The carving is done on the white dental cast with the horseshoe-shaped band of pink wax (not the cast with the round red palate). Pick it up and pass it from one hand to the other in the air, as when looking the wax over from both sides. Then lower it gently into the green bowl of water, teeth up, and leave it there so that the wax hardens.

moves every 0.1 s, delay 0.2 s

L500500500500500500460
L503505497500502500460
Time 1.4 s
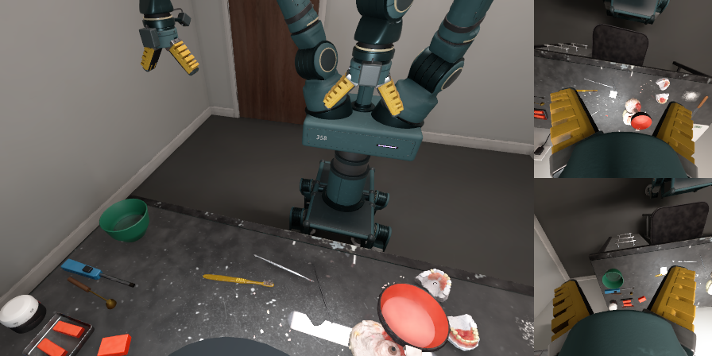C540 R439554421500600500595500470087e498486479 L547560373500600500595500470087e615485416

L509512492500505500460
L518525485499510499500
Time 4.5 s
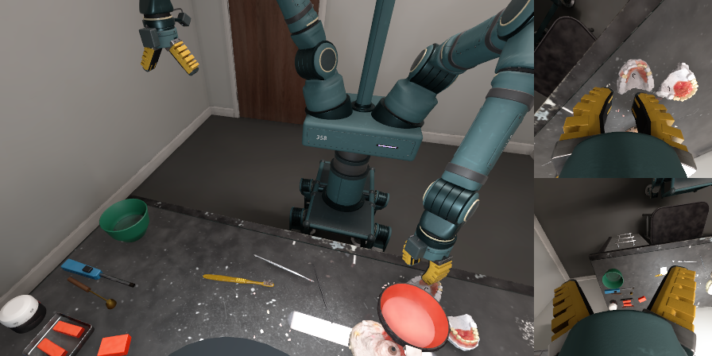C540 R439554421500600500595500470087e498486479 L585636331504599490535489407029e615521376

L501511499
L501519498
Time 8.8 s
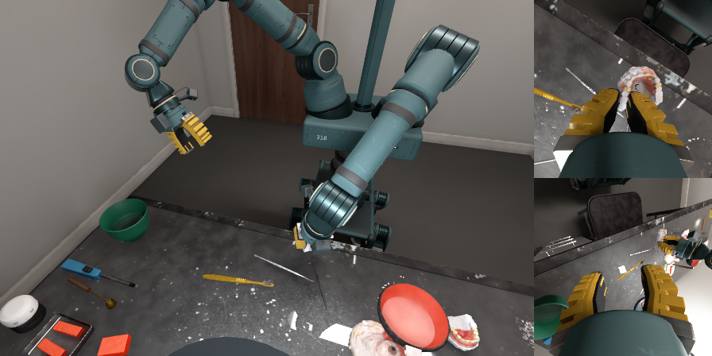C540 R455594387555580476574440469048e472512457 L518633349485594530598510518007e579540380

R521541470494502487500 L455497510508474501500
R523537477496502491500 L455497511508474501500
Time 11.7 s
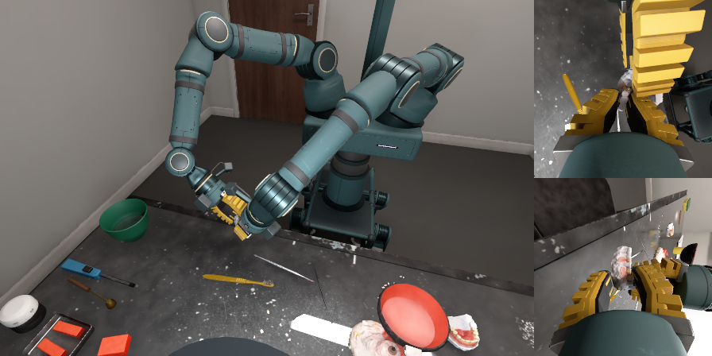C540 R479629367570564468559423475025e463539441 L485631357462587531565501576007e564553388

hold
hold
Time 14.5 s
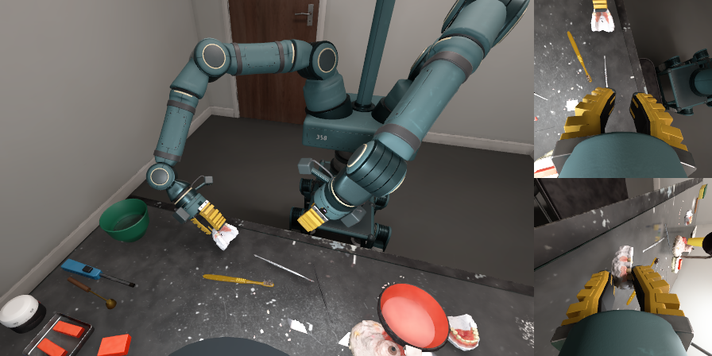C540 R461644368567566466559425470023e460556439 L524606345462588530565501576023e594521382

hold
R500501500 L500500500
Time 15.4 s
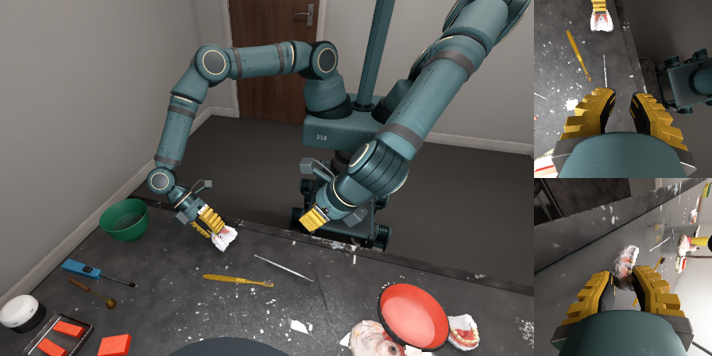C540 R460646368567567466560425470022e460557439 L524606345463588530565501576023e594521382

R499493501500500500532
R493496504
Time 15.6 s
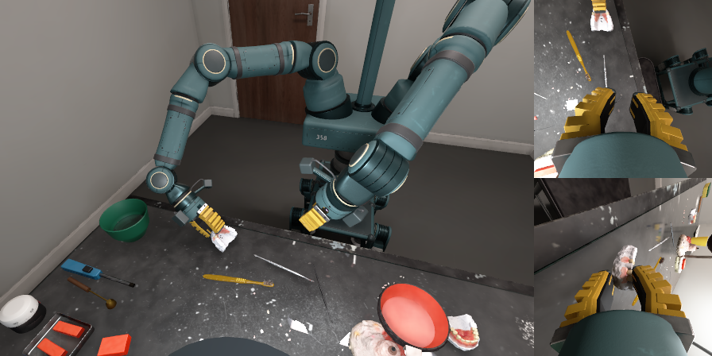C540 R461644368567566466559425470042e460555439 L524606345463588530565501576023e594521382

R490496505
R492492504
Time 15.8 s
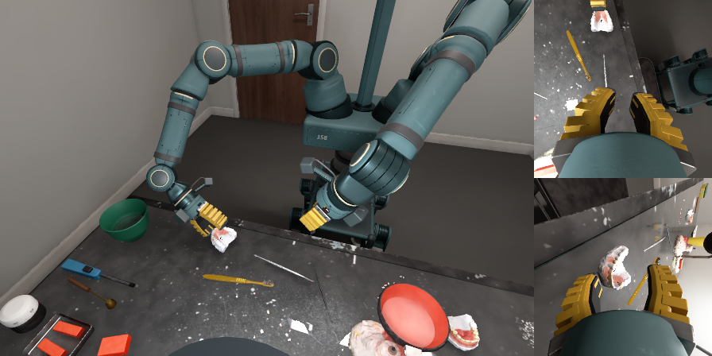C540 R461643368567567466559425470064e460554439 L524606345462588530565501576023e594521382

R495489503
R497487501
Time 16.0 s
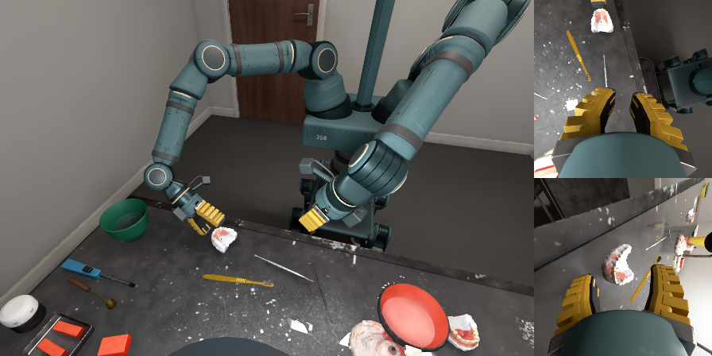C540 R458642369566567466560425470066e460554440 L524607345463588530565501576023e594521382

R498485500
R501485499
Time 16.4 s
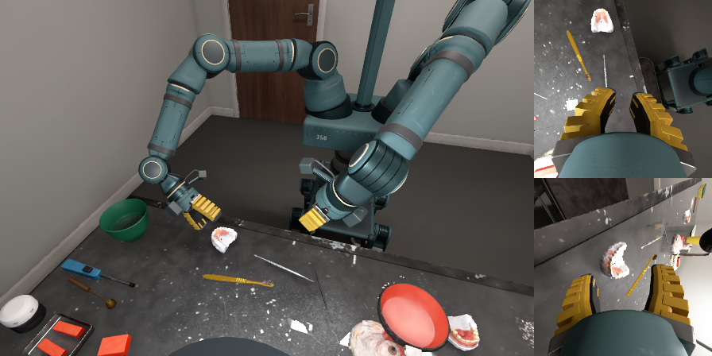C540 R457636370566567466560426470066e460549441 L524606345463588530565501576023e594521382

hold
hold
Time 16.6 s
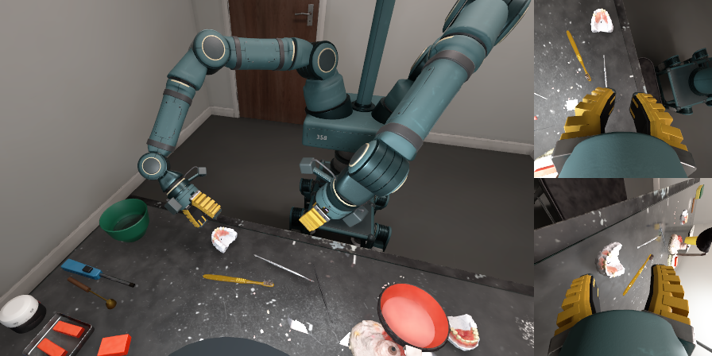C540 R458634369566567466560426470066e460548441 L524606345463588530565501576023e594521382

R500500499498495503461
R501500497495489507500
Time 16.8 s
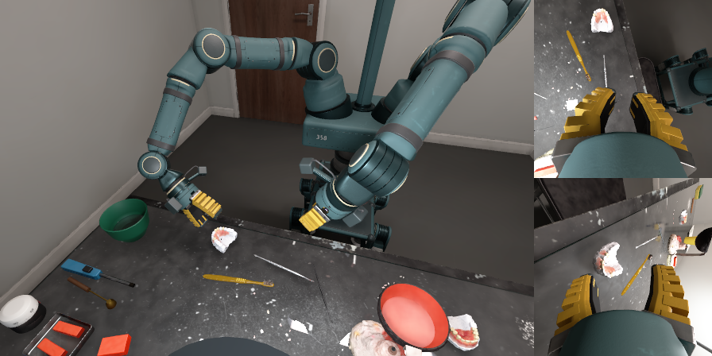C540 R458634369566567467560426471066e460548441 L524606345463588530565501576023e594521382

R503499494493483511500
R504499493491479514500
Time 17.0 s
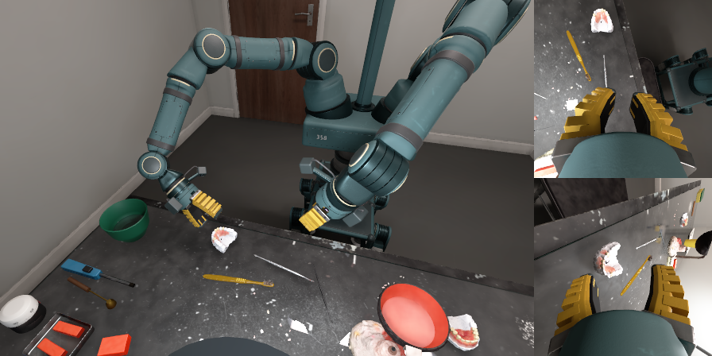C540 R458634369565570470567428480064e461548440 L524606345463588530565501576023e594521382

R504500492489476515500
R503502493489476515500
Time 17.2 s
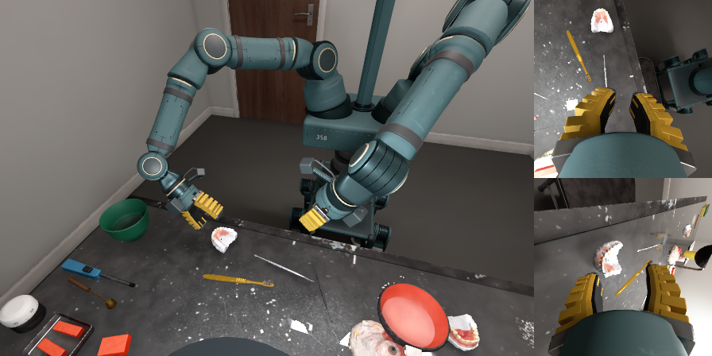C540 R459634367562574475576435496029e462547438 L524606345463588530565501576023e594521382

R503506492489476516500
R503508492489476516500
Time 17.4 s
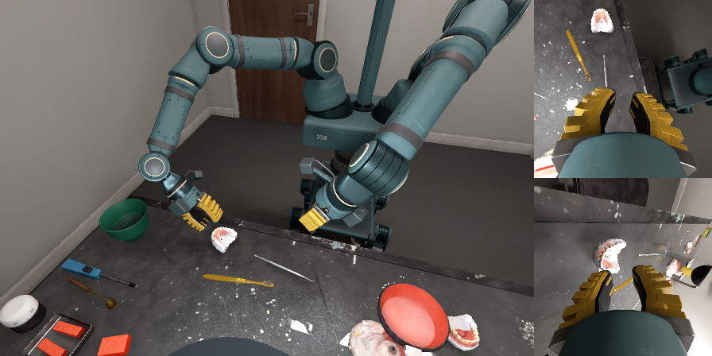C540 R460634366559578479581442510028e463546436 L524606345463588530565501576023e594521382

R504509492489476516500
R504510492489475516500
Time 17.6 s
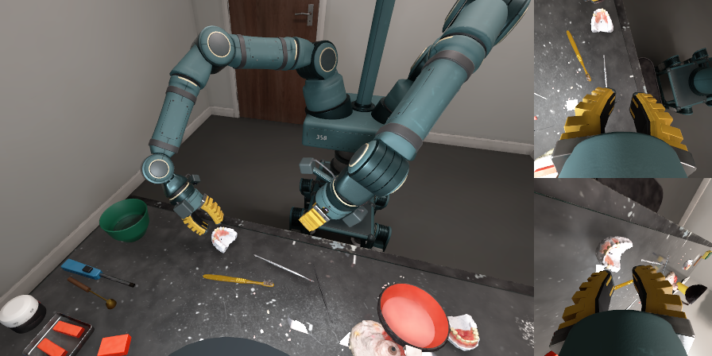C540 R460636364552584483583456534028e465546434 L524606345463588530565501576023e594521382

R504510492490476516500
R505510492490477516500
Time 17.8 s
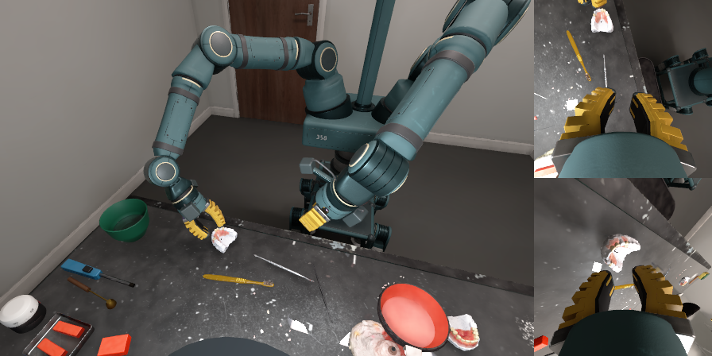C540 R461638362545588485580469551028e466545433 L524606345463588530565501576023e594521382

R505511492491480513500
R505514493492484510500
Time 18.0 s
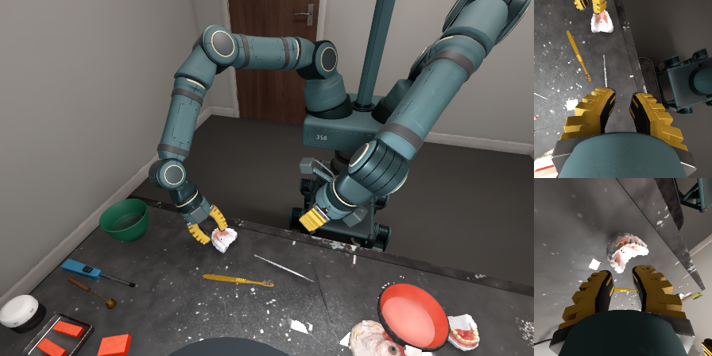C540 R462640360537592485573481565028e467545431 L524606345463588530565501576023e594521382

R505517495496491506500
R506517496
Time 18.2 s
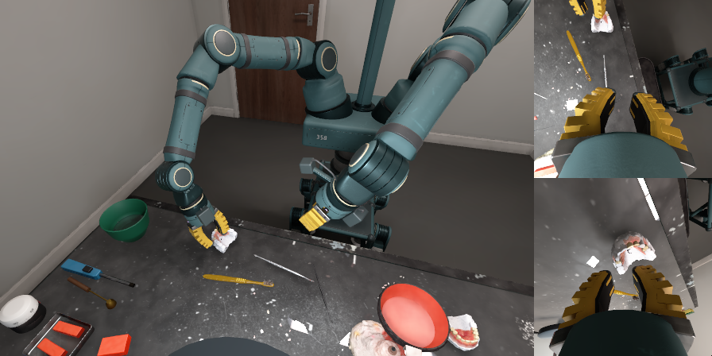C540 R463643359534593484568487572028e468545430 L524606345463588530565501576023e594521382

R505513497500500501500
R503509499
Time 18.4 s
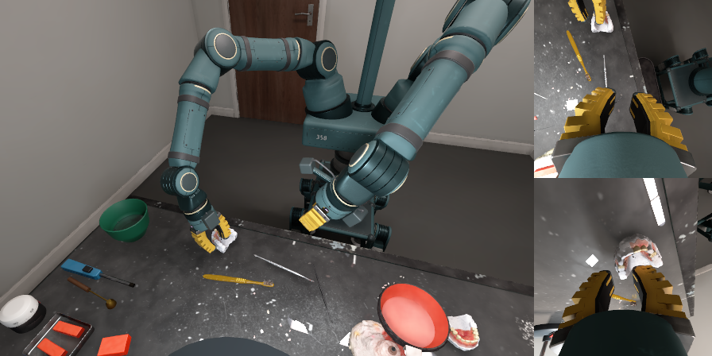C540 R464646358532593484566490574028e468547428 L524606345463588530565501576023e594521382

hold
R500501500
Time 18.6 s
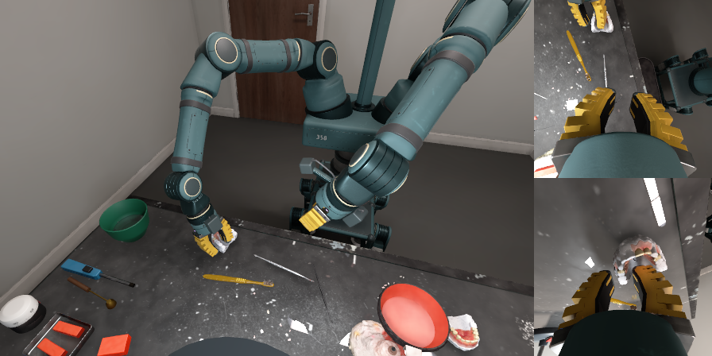C540 R465649358532593484566490574028e469548428 L524606345463588530565501576023e594521382

hold
hold
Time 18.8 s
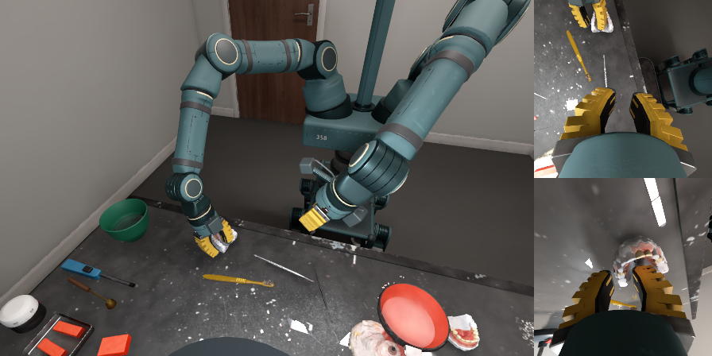C540 R465649358532594484566490574028e469549428 L524606345463588530565501576023e594521382

R500500500500500500472
hold
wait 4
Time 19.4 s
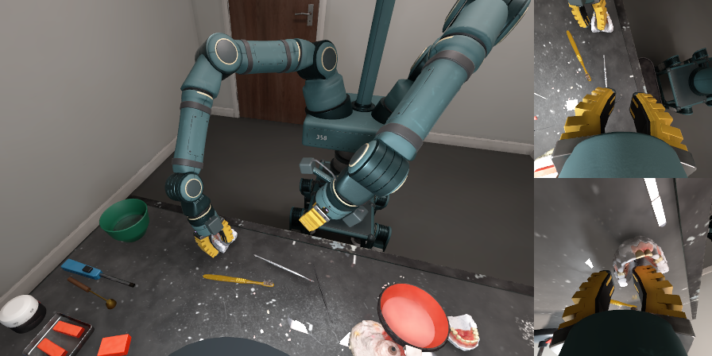C540 R465649358532594484566490574021e469549428 L524606345463588530565501576023e594521382

hold
hold
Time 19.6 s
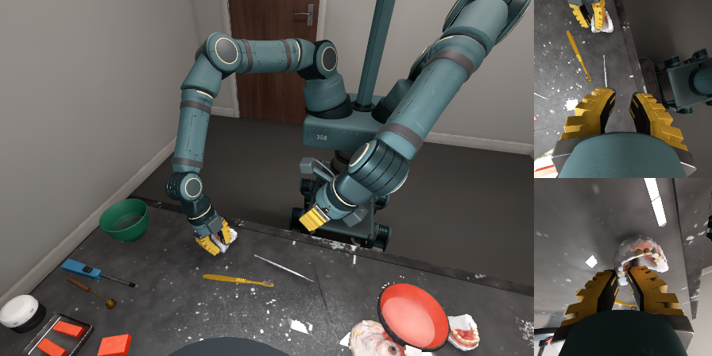C540 R465648358531594484567490574010e469548428 L524606345462588530565501576023e594521382

R500502500
R500500500
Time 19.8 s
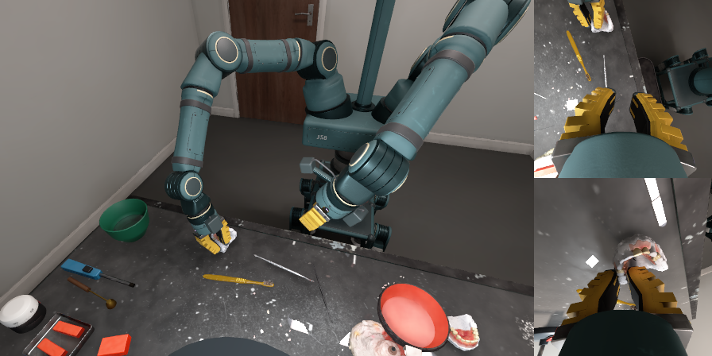C540 R465648358532594484566490574009e469548428 L524606345462588530565501576023e594521382

R497492501499501500500
R491481502499503501500
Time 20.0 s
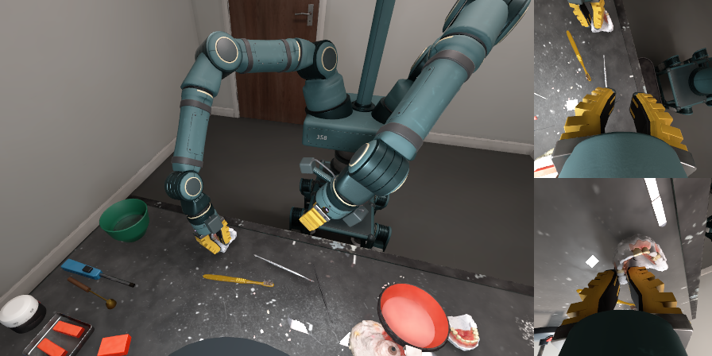C540 R465648358532594484566490574009e469548428 L524606345463588530565501576023e594521382

R483471503498505502500
R475465505497507503500
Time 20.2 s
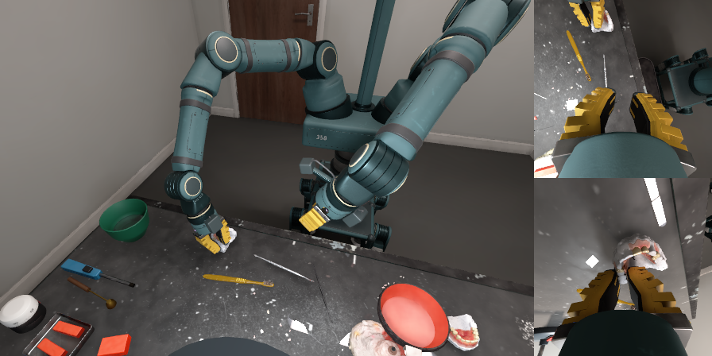C540 R463644358531594483568491573007e468545429 L524607345463588531565501576023e594521382

R466463507495510504500
R457463509494513505500
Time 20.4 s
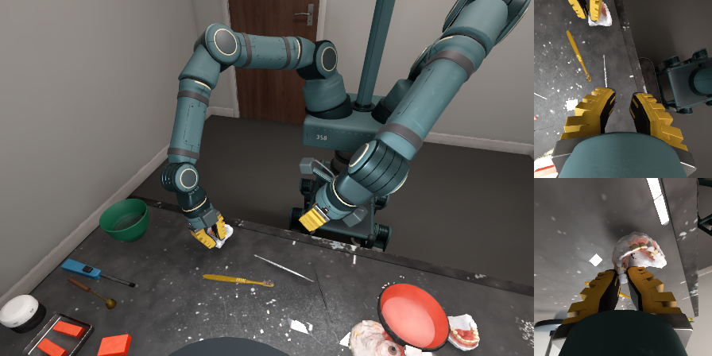C540 R459637359528594479571494570007e468540432 L524606345463588530565501576023e594521382

R451466510493515505500
R446467510492516506500
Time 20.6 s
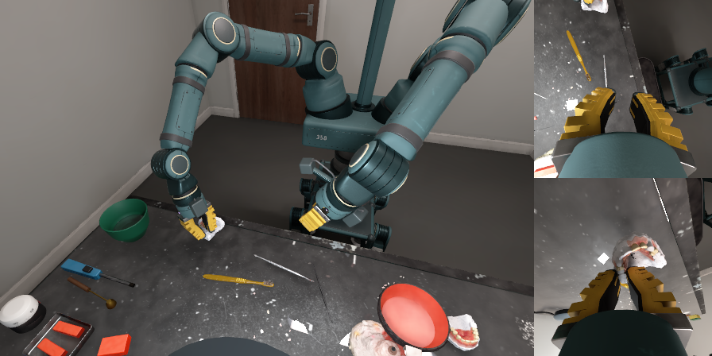C540 R450630361522594473578500563007e467535437 L524606345463588530565501576023e594521382

R443468511492517507500
R444470512492517507500
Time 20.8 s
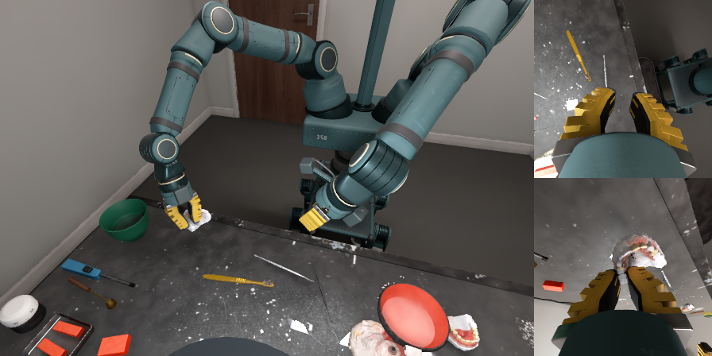C540 R442624363517593467583504556007e466531442 L524606345463588530565501576023e594521382

R444476512492517507500
R446485511492516506500
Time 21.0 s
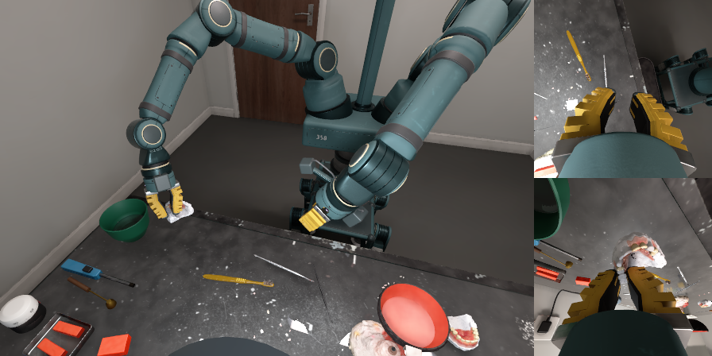C540 R430618365508592461588512545007e465529446 L524606345463588530565501576023e594521382

R446495511492516507500
R448504511493516507500
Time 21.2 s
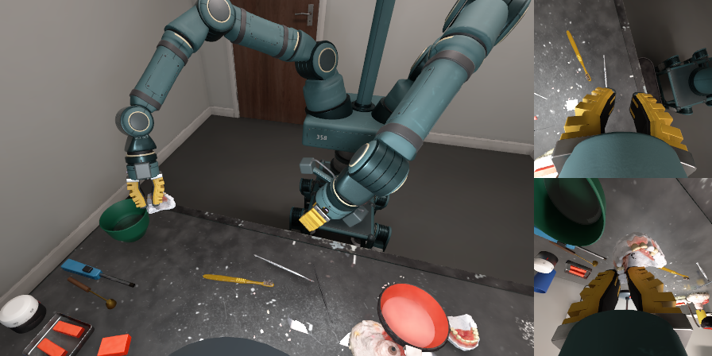C540 R419613368499589455592518534007e464529449 L524606345463588530565501576023e594521382

R458507508494514505500
R469506506495510504500
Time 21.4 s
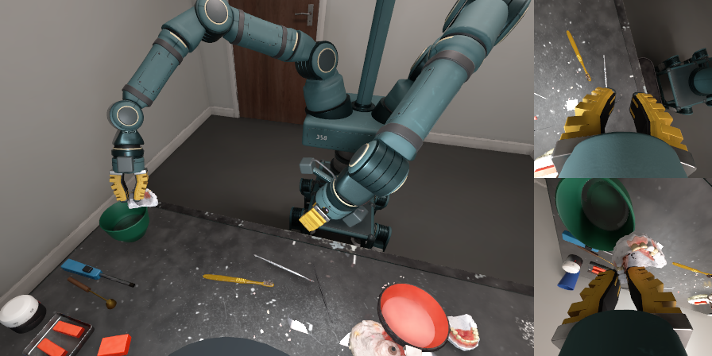C540 R405613371487586450595525519007e462532450 L524606345463588530565501576023e594521382

R482504503497505503500
hold
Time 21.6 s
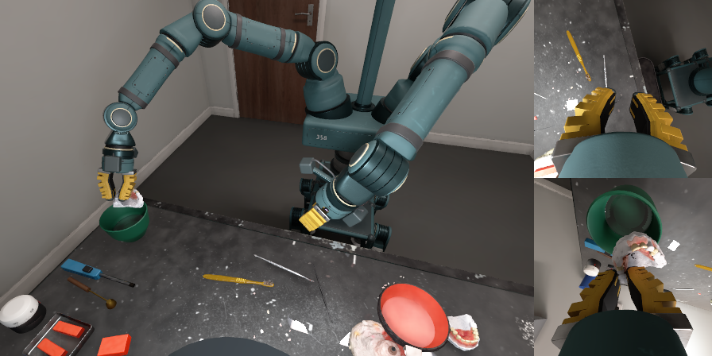C540 R398614372481583448595528511007e460535451 L524606345463588530565501576023e594521382

R499500500500501500500
hold
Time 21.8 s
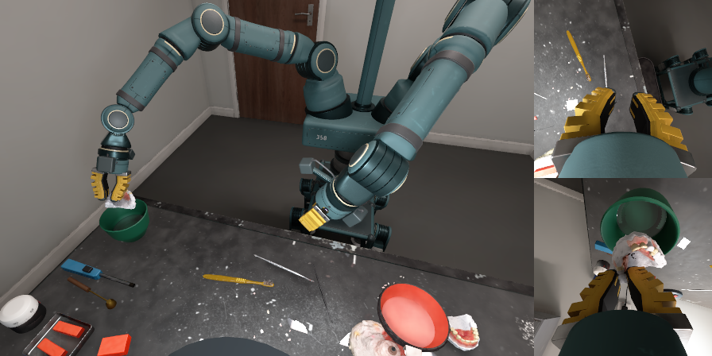C540 R396615373479583448595530509007e460536451 L524606345463588530565501576023e594521382

hold
R500506499500500499500
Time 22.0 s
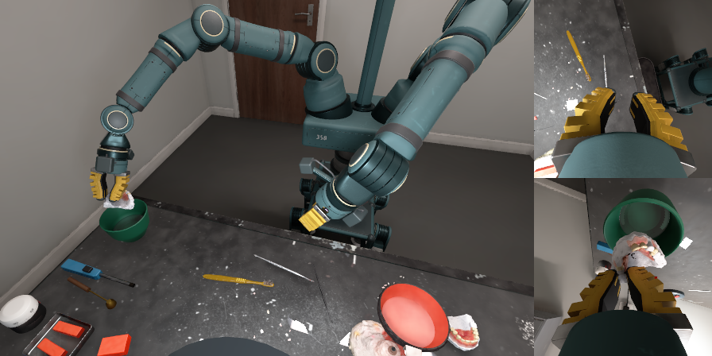C540 R396615373479583448595530508007e460536451 L524606345463588530565501576023e594521382

R500512498499500498500
R500522498499500497500
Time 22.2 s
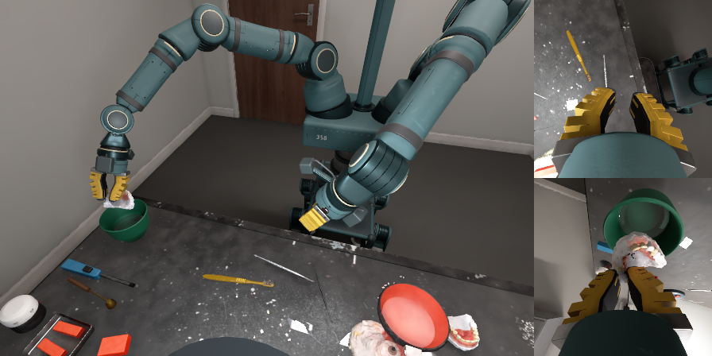C540 R396615372479583448595529508007e460537450 L524606345463588530565501576023e594521382

R500529498
R500534499500500499500
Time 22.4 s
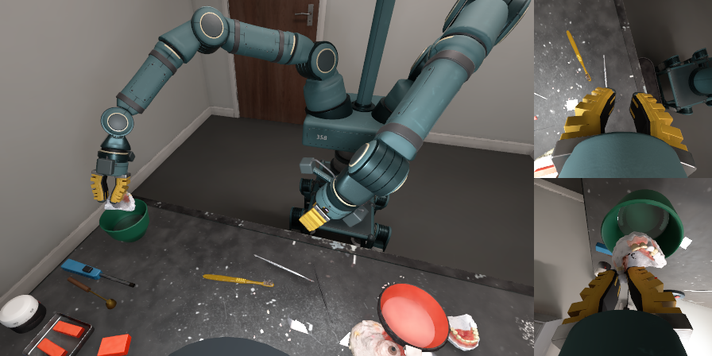C540 R396618372480583447596528508007e459540450 L524607345463588530565501576023e594521382

R500532499
R500528500
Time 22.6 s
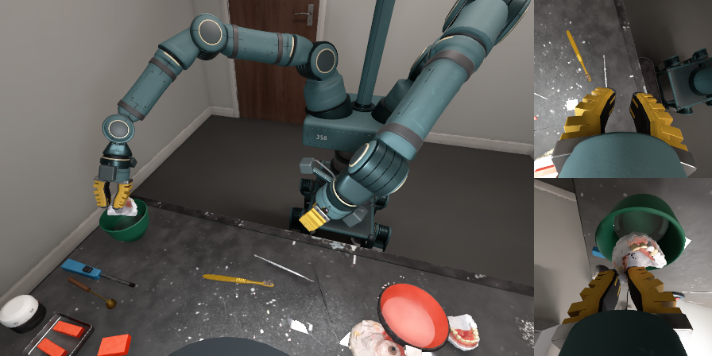C540 R396626371481583447596526508007e458545449 L524606345463588530565501576023e594521382

R500523500
R500516500
